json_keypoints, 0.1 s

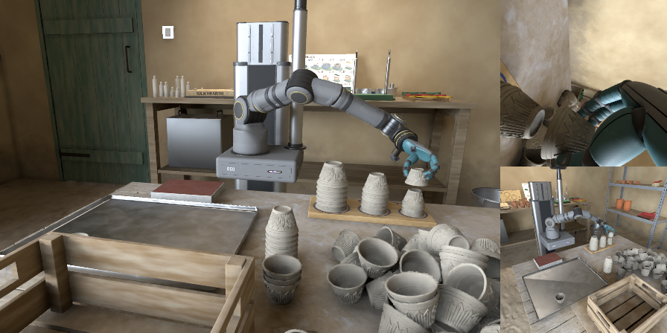R 337 527 128, 78 -30 -55, 40 91 8, 38, tips 12 12 105, 19 64 106, 3 61 106. Base. Camera 1308 284 379, -94 -21 -25, -22 97 0
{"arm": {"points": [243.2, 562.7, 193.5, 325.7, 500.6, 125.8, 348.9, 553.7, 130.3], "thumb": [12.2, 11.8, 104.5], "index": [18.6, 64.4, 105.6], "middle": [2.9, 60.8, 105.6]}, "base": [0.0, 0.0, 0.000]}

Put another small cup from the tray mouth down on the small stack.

{"arm": {"points": [240.1, 564.2, 180.7, 326.9, 510.2, 114.1, 343.6, 550.4, 117.6], "thumb": [13.6, 26.0, 102.4], "index": [18.2, 55.5, 104.3], "middle": [3.2, 55.1, 104.1]}}
